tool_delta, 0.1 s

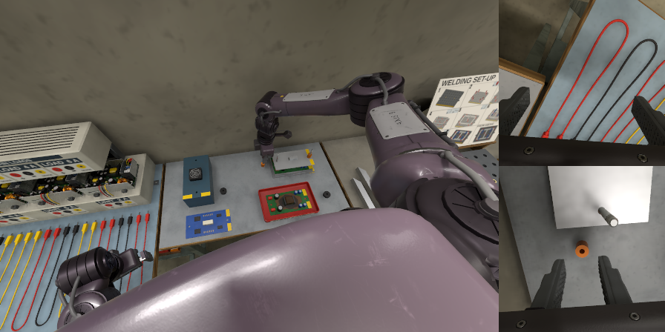R 65 675 469, 1 100 0, 17 0 -99, 35. L -355 614 23, -18 98 3, -83 -13 -55, 110. Base. Camera 746, 0 85 53, 100 0 0

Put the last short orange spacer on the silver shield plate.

R500500506 L500500500 B500500500
